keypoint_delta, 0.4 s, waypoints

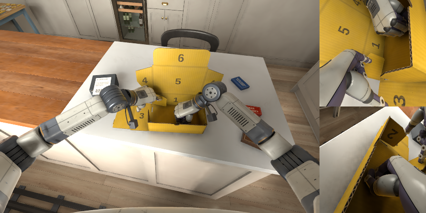R 104 599 366, 5 100 -5, -100 5 7, 0, tips 34 66 101, 21 42 63, 5 40 64, -10 38 59, -22 38 55. L -45 537 436, 4 92 40, -88 22 -42, 70, tips 15 12 123, 16 -103 125, 6 -43 74, -10 -40 66, -21 -39 59. Base. Head 0 52. Camera 593, 0 79 62, 100 0 0

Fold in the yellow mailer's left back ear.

R500512499505499500505500500t500490510i500500500m500500500r500499500l500499500 L476491491526499486471519462t500474505i499522504m500500497r500500497l500500497 B500500500
